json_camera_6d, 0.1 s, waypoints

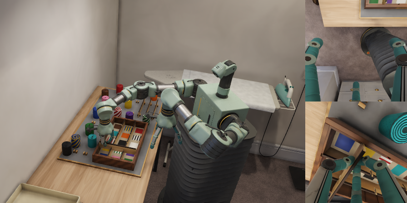R -270 241 1648, -5 84 53, 21 -51 83, 0, tips 0 -11 146, 6 4 145, -4 4 145. L 52 177 1375, -10 84 54, -32 -54 78, 142, tips 0 82 147, 71 -41 147, -71 -41 147. Base. Camera 2014, 10 -83 -54
{"right": {"position": [-0.270, 0.241, 1.648], "rotation": [-0.976, -0.157, 0.149, 0.209, -0.512, 0.833], "gripper": 0.000, "thumb": [0.000, -0.011, 0.146], "index": [0.006, 0.004, 0.145], "middle": [-0.004, 0.004, 0.145]}, "left": {"position": [0.052, 0.177, 1.375], "rotation": [-0.940, 0.097, -0.326, -0.325, -0.540, 0.776], "gripper": 0.142, "thumb": [0.000, 0.082, 0.147], "index": [0.071, -0.041, 0.147], "middle": [-0.071, -0.041, 0.147]}, "base": [0.000, 0.000, 0.000]}

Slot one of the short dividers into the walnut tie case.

{"right": {"position": [-0.271, 0.250, 1.654], "rotation": [-0.976, -0.168, 0.142, 0.209, -0.510, 0.834], "gripper": 0.032, "thumb": [0.000, 0.016, 0.127], "index": [-0.024, -0.014, 0.117], "middle": [0.025, -0.014, 0.117]}, "left": {"position": [0.052, 0.178, 1.375], "rotation": [-0.940, 0.096, -0.326, -0.325, -0.540, 0.777], "gripper": 0.142, "thumb": [0.000, 0.082, 0.147], "index": [0.071, -0.041, 0.147], "middle": [-0.071, -0.041, 0.147]}, "base": [0.000, 0.000, 0.000]}
